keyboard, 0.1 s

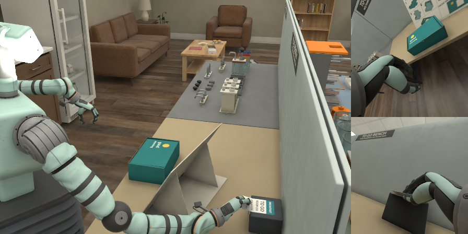R 244 795 991, 69 41 60, 60 -79 -14, 0, tips 13 35 103, 19 42 104, 4 49 106. L -416 687 1463, 0 100 0, -99 0 -16, 35, tips 13 -15 104, 18 -64 105, 4 -63 105. Base. Camera 878, 0 41 91, 100 1 0

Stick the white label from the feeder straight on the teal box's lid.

-
